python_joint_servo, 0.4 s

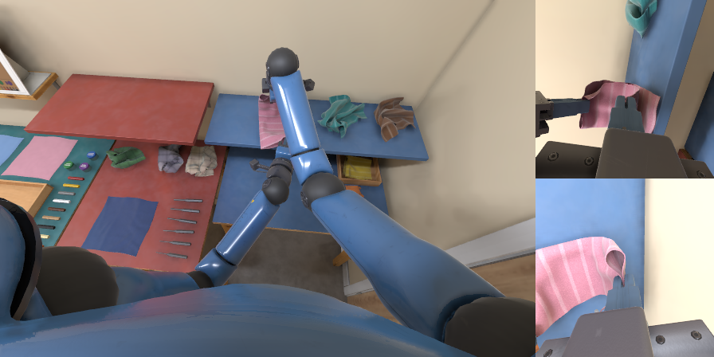R joints -25 48 74 -7 -90 -78, 730 51 1243, 54 10 -84, 82 15 55, 3. L joints -33 2 105 -46 -35 -46, 608 -11 1175, 98 -13 -14, -14 2 -99, 2. Torso joints 844. Base. Camera 98 7 1754, 51 6 -86, 11 -99 0
right.servo_j([-0.431, 0.839, 1.290, -0.131, -1.563, -1.355])
right.gripper.move(0.003)
left.servo_j([-0.569, 0.043, 1.830, -0.812, -0.619, -0.796])
left.gripper.move(0.002)
torso.move(0.844)
base.move(0.000, 0.000, 0.000)

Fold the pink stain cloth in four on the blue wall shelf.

right.servo_j([-0.431, 0.840, 1.289, -0.130, -1.563, -1.356])
right.gripper.move(0.000)
left.servo_j([-0.576, 0.050, 1.824, -0.797, -0.638, -0.810])
left.gripper.move(0.000)
